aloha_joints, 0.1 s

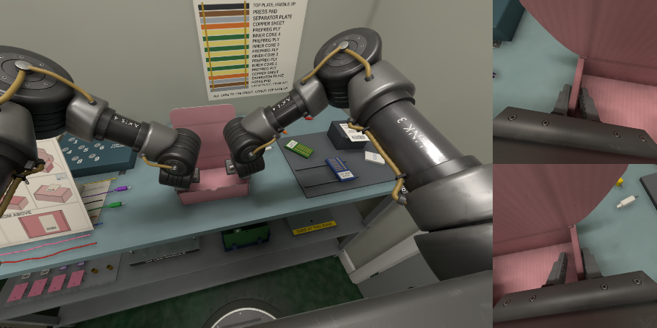R joints 105 3 -125 107 -61 -33 12, 579 -74 34, 62 0 -78, 2 -100 2, 30. L joints 105 3 -127 109 -72 -31 15, 570 136 30, 60 18 -78, 3 -98 -20, 20. Torso joints 704. Base. Head -10 47. Camera 122 -15 540, 68 -12 -73, -17 -98 0
[1.824, 0.061, -2.223, 1.909, -1.248, -0.537, 0.256, 0.18, 1.827, 0.049, -2.189, 1.872, -1.068, -0.575, 0.202, 0.27, 0.704, 0.000, 0.000, 0.000, -0.175, 0.820]

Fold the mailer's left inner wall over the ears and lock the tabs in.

[1.777, 0.036, -2.268, 1.874, -1.244, -0.631, 0.283, 0.15, 1.810, 0.041, -2.202, 1.863, -1.063, -0.612, 0.209, 0.27, 0.702, 0.000, 0.000, 0.000, -0.174, 0.820]
